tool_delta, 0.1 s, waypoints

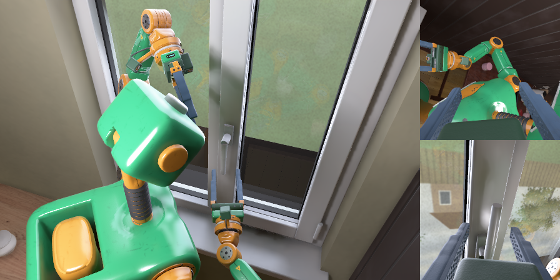R 53 658 618, -1 -23 97, -100 4 0, 56. L -36 408 551, 35 65 -67, 7 -74 -67, 80. Camera 1885, 1 65 76, 100 -1 0

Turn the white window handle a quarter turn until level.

R486507538500496504500 L500499499500500500500
